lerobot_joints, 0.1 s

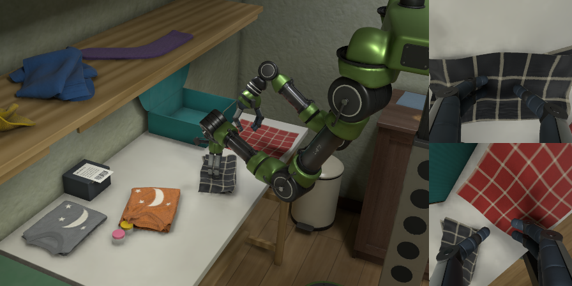R joints 6 14 111 30 -96 140, 557 -212 102, 0 0 -100, -70 -71 0, 36, tips 0 -27 145, 12 26 147, -12 26 147. L joints -18 20 87 32 -84 126, 578 4 18, -1 1 -100, 27 -96 -2, 43, tips 0 31 145, 12 -30 147, -12 -30 147. Torso joints 557. Base. Camera -133 1438 1040, 39 -78 -49, -89 -46 3
{"right_j1.pos": 5.6, "right_j2.pos": 13.5, "right_j3.pos": 111.0, "right_j4.pos": 30.3, "right_j5.pos": -95.9, "right_j6.pos": 139.8, "right_grip.pos": 28, "right_thumb_x.pos": 0.0, "right_thumb_y.pos": -26.8, "right_thumb_z.pos": 145.5, "right_index_x.pos": 11.5, "right_index_y.pos": 26.2, "right_index_z.pos": 146.9, "right_middle_x.pos": -11.5, "right_middle_y.pos": 25.9, "right_middle_z.pos": 146.7, "left_j1.pos": -17.5, "left_j2.pos": 19.9, "left_j3.pos": 87.0, "left_j4.pos": 32.2, "left_j5.pos": -84.1, "left_j6.pos": 126.2, "left_grip.pos": 34, "left_thumb_x.pos": 0.0, "left_thumb_y.pos": 30.7, "left_thumb_z.pos": 145.3, "left_index_x.pos": 11.5, "left_index_y.pos": -29.6, "left_index_z.pos": 147.0, "left_middle_x.pos": -11.5, "left_middle_y.pos": -29.8, "left_middle_z.pos": 146.7, "t1.pos": 556.9, "forward.pos": 0.0, "left.pos": 0.0, "turn_left.pos": 0.0}

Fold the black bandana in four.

{"right_j1.pos": 5.6, "right_j2.pos": 13.5, "right_j3.pos": 111.1, "right_j4.pos": 30.3, "right_j5.pos": -96.0, "right_j6.pos": 139.9, "right_grip.pos": 28, "right_thumb_x.pos": 0.0, "right_thumb_y.pos": -26.6, "right_thumb_z.pos": 145.5, "right_index_x.pos": 11.5, "right_index_y.pos": 26.3, "right_index_z.pos": 146.8, "right_middle_x.pos": -11.5, "right_middle_y.pos": 25.6, "right_middle_z.pos": 146.7, "left_j1.pos": -17.6, "left_j2.pos": 19.9, "left_j3.pos": 86.7, "left_j4.pos": 31.9, "left_j5.pos": -84.1, "left_j6.pos": 126.2, "left_grip.pos": 16, "left_thumb_x.pos": 0.0, "left_thumb_y.pos": 17.2, "left_thumb_z.pos": 141.7, "left_index_x.pos": 11.5, "left_index_y.pos": -18.4, "left_index_z.pos": 144.5, "left_middle_x.pos": -11.5, "left_middle_y.pos": -19.6, "left_middle_z.pos": 144.2, "t1.pos": 556.6, "forward.pos": 0.0, "left.pos": 0.1, "turn_left.pos": 0.0}
